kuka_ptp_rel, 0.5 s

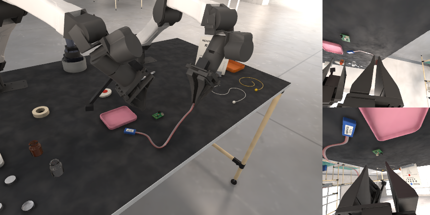R joints 34 41 67 38 59 -40, 479 61 70, 11 69 -71, -99 12 -4, 39. L joints 2 49 46 72 54 -70, 564 214 79, 15 -60 -79, 97 24 1, 8. Camera 899 -188 418, -63 51 -59, 58 81 8

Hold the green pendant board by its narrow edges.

R: PTP_REL {A1 1.24, A2 12.95, A3 -16.62, A4 6.57, A5 -5.56, A6 -8.56}
L: PTP_REL {A1 -0.01, A2 0.38, A3 -1.24, A4 1.66, A5 -0.41, A6 -1.24}
L: GRIP(3.6)
